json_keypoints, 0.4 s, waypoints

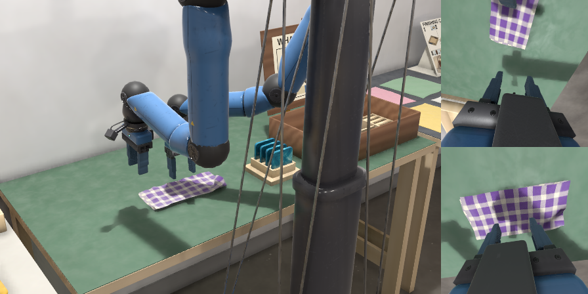R 450 60 873, -1 0 -100, -1 -100 0, 63. L 404 238 967, 9 0 -100, -100 0 -9, 50. Base. Camera -880 863 1678, 74 -53 -42, -59 -81 -1
{"right": {"points": [450.2, 60.6, 992.9, 450.0, 101.8, 872.8, 449.1, 18.9, 873.0]}, "left": {"points": [393.5, 237.9, 1087.0, 369.4, 237.9, 964.4, 439.0, 237.9, 970.6]}, "base": [0.0, 0.0, 0.000]}

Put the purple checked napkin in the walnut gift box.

{"right": {"points": [449.0, 57.0, 933.3, 450.7, 98.7, 813.4, 447.4, 15.9, 813.2]}, "left": {"points": [393.6, 238.0, 1087.0, 369.5, 238.0, 964.3, 439.1, 238.0, 970.6]}, "base": [0.0, -0.1, 0.000]}
